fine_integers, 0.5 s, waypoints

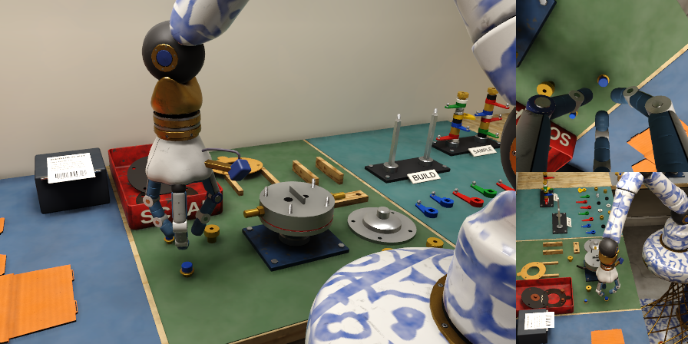R 455 146 73, 0 0 -100, -4 100 0, 26, tips 0 -22 146, 18 10 146, -18 10 146. Base. Camera -65 379 429, 75 -52 -42, -56 -83 3
45498,14600,7305,555,-31365,54,2618,0,-2154,14604,1813,1040,14634,-1799,1049,14615,0,0,0

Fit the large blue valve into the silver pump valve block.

45529,14872,5254,1284,-31409,17,2753,0,-2187,14616,1890,1080,14658,-1869,1100,14640,-13,-12,0
